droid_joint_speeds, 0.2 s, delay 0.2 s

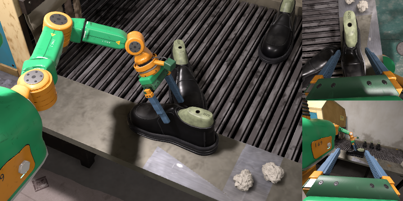R joints 38 45 -10 101 -41 88 -55, 306 -78 360, -23 97 -7, 97 23 4, 80. L joints 89 121 -107 96 -73 47 -35, 257 474 113, 49 -2 -87, 0 -100 2, 80. Torso joints 798. Camera 650 -299 1050, -36 60 -72, 88 47 -4

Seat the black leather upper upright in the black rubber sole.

[0.02, -0.01, -0.01, -0.01, 0.00, 0.00, 0.01, 0.00, -0.11, 0.23, 0.51, 0.22, 0.10, 0.40, 0.10, 0.00, -0.003]
